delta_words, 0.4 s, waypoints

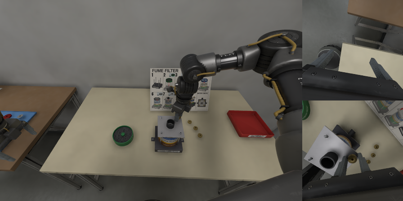R 145 503 398, 0 100 0, 60 0 80, 33. L -563 507 244, 0 100 0, 5 0 100, 110. Base. Camera 1519, 0 69 72, 100 0 0

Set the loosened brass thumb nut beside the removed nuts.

R right 0 cw 14 close 20 L up 1 away 1 B500500501
